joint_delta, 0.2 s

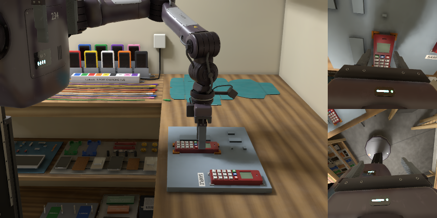R joints 170 39 -100 133 -73 73 -171, 230 -105 401, 0 0 -100, 0 -100 0, 110. L joints 97 48 -113 101 -72 1 -23, 473 240 46, 0 0 -100, 27 -96 0, 66. Torso joints 699. Base. Camera 697 -893 530, -27 91 -32, 96 29 0

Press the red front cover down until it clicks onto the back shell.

R500500501501501500501500 L498500499499502498499500 B500500500
